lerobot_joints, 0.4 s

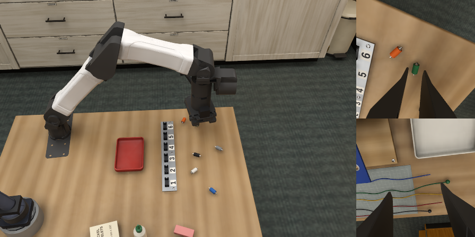R joints 1 23 75 80 91 0, 397 -298 127, 3 -2 -100, -1 100 -2, 75. L joints 8 43 64 73 90 -76, 503 283 42, 0 0 -100, 99 10 0, 23. Camera 360 -414 822, 8 66 -75, 99 -13 -1
{"right_j1.pos": 0.8, "right_j2.pos": 23.1, "right_j3.pos": 75.1, "right_j4.pos": 80.4, "right_j5.pos": 91.1, "right_j6.pos": 0.5, "right_grip.pos": 100, "left_j1.pos": 7.8, "left_j2.pos": 42.5, "left_j3.pos": 64.2, "left_j4.pos": 73.0, "left_j5.pos": 90.0, "left_j6.pos": -76.4, "left_grip.pos": 30}

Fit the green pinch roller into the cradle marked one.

{"right_j1.pos": 0.8, "right_j2.pos": 23.1, "right_j3.pos": 75.1, "right_j4.pos": 80.4, "right_j5.pos": 91.1, "right_j6.pos": 0.5, "right_grip.pos": 100, "left_j1.pos": 8.3, "left_j2.pos": 43.2, "left_j3.pos": 64.2, "left_j4.pos": 72.2, "left_j5.pos": 90.0, "left_j6.pos": -76.2, "left_grip.pos": 31}
